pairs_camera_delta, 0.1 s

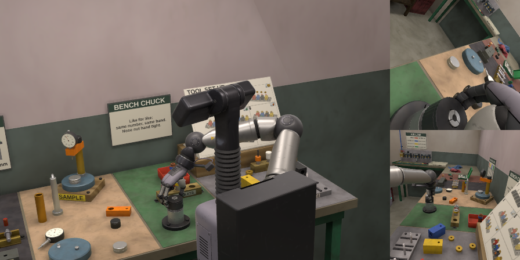R -67 228 1704, 3 94 33, -86 20 -48, 42, tips 5 12 104, 20 68 105, 5 66 105, -9 36 47. Base. Camera 867, -4 -94 -34

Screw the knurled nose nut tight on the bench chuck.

position x=+2 y=+1 z=-3 rotation rx=+0.3 ry=-0.8 rz=-0.6 grip=-13 thumb thumb_x=+0 thumb_y=-1 thumb_z=+0 index index_x=+0 index_y=+1 index_z=+0 middle middle_x=+0 middle_y=+1 middle_z=+0 ring ring_x=+0 ring_y=+0 ring_z=+0 | base forward=+0 left=+0 turn_left=+0.0
